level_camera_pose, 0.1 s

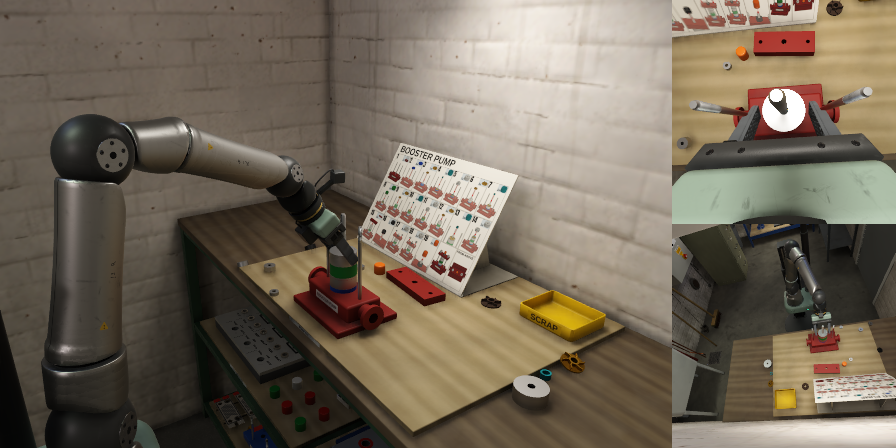R 7 446 1016, 49 82 30, 53 0 -85, 70. Base. Camera 597, 0 35 94, 100 1 0
R502611504549582530553500415070 B500500500

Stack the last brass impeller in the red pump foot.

R500609503
